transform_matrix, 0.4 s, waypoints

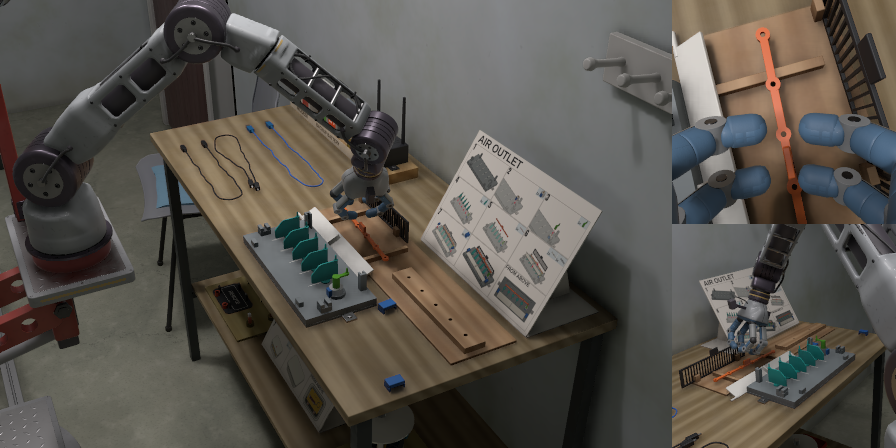R 883 -198 63, 10 44 -89, 97 -24 -1, 18, tips 19 -17 130, 18 17 130, -18 17 130, -18 -17 130. Base. Camera 175 -1574 980, 37 77 -52, 90 -44 -1
matrix: 0.223 0.969 0.103 0.883 0.863 -0.245 0.441 -0.198 0.453 -0.009 -0.891 0.063; gripper: 0.018; thumb: 0.019 -0.017 0.130; index: 0.018 0.017 0.130; middle: -0.018 0.017 0.130; ring: -0.018 -0.017 0.130
base: 0.000 0.000 0.000

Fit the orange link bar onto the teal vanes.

matrix: 0.038 0.997 0.065 0.885 0.867 -0.065 0.495 -0.196 0.498 0.038 -0.867 0.062; thumb: 0.019 -0.018 0.130
